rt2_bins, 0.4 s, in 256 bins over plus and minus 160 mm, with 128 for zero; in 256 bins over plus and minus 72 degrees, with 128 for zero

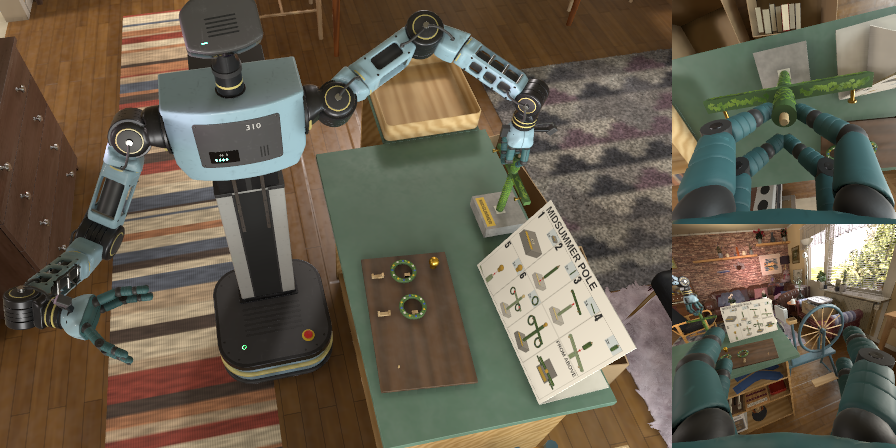R 514 -237 426, 33 94 -7, 93 -34 -11, 112, tips 19 -66 131, 19 66 131, -19 66 131, -19 -66 131. L 141 728 267, 0 0 -100, 97 -23 0, 15, tips 18 15 130, 19 -15 131, -19 -5 130, -19 4 130. Base. Camera 1091 53 1444, -58 11 -81, 21 98 -1

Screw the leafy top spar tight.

0 128 128 128 128 128 128 0 128 128 128 128 128 128 128 128 128 128 128 128 122 131 128 128 128 78 255 128 128 128 128 128 128 128 128 128 128 128 128 128 128 128
